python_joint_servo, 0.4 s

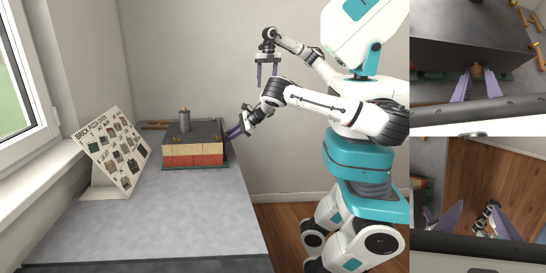R joints 140 57 -109 89 -64 114 99, 409 -360 318, 0 0 -100, -91 -41 0, 70. L joints 105 -11 -118 83 55 -66 -39, 583 -118 80, 77 -6 -64, 29 -85 43, 27. Torso joints 355. Base. Camera 339 926 521, 30 -88 -37, -95 -31 -3
right.servo_j([2.449, 1.001, -1.907, 1.558, -1.109, 1.990, 1.726])
right.gripper.move(0.070)
left.servo_j([1.831, -0.195, -2.058, 1.445, 0.952, -1.157, -0.685])
left.gripper.move(0.027)
torso.move(0.355)
base.move(0.000, 0.000, 0.000)

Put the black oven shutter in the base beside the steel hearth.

right.servo_j([2.450, 1.003, -1.906, 1.560, -1.108, 1.991, 1.728])
left.servo_j([1.823, -0.206, -2.062, 1.434, 0.948, -1.168, -0.681])
left.gripper.move(0.000)
